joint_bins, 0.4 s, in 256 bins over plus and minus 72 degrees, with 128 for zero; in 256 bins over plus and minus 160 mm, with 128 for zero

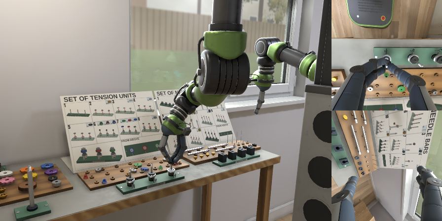R joints 5 -15 124 -5 -104 -5, 456 -266 256, 69 -8 -72, 72 4 69, 126, tips 0 -75 146, 12 74 147, -12 74 147. L joints -25 -6 86 -39 -97 -66, 388 159 75, 2 5 -100, 4 100 5, 3, tips 0 10 145, 12 -10 147, -12 -9 147. Torso joints 814. Base. Camera -420 669 423, 84 -50 -19, -51 -86 2

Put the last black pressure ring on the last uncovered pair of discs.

128 128 128 128 128 128 255 128 128 128 128 128 128 128 128 128 131 127 127 131 132 127 0 128 128 128 128 128 128 128 128 128 128 128 128 128
